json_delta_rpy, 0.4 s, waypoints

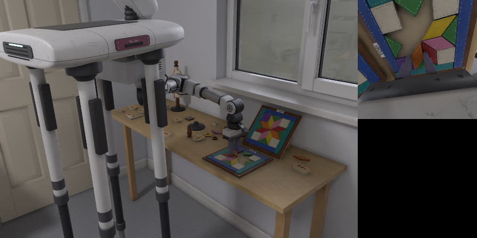R 547 -222 33, 1 -1 -100, -98 19 -1, 30. Base. Camera -643 -947 741, 69 62 -36, 66 -75 -4

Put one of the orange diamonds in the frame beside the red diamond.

{"arm": {"position": {"x": 0.2, "y": 1.4, "z": -4.6}, "grip": 0.25}, "base": {"forward": 0.1, "left": 0.2, "turn_left": 0.0}}
